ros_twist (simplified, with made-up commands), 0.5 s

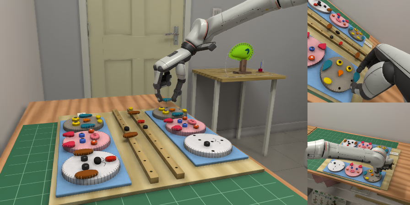R 554 -425 74, 6 0 -100, 100 -1 6, 19, tips 22 39 176, 22 95 178, 9 63 92, -15 60 82, -31 59 74. Base. Camera 910 497 321, -30 -92 -26, -95 31 1

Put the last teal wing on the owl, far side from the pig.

twist: {linear: {x: -0.004, y: -0.002, z: -0.002}, angular: {x: 0.01, y: 0.00, z: -0.01}}
gripper: {position: 0.006}
thumb: {thumb_x: 0.000, thumb_y: 0.000, thumb_z: 0.000}
index: {index_x: 0.000, index_y: 0.000, index_z: 0.000}
middle: {middle_x: 0.000, middle_y: 0.000, middle_z: 0.000}
ring: {ring_x: 0.000, ring_y: 0.000, ring_z: 0.000}
little: {little_x: 0.000, little_y: 0.000, little_z: 0.000}
cmd_vel: {linear: {x: 0.000, y: 0.000}, angular: {z: 0.000}}
